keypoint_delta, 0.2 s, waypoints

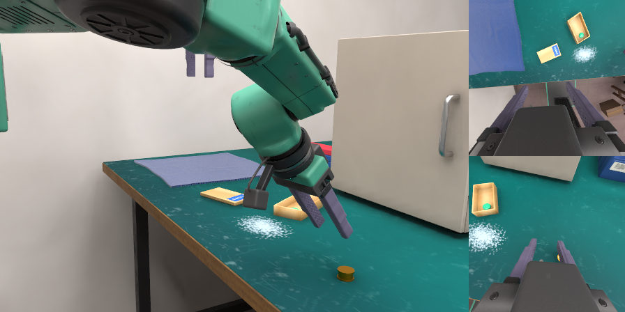R 148 231 621, 49 78 38, 61 0 -79, 43. L -73 11 934, 0 100 0, 49 0 -87, 80. Camera 296, 0 20 98, 100 -1 0

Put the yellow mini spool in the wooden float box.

R508509462491502501495502504 L500500500500501501500501501
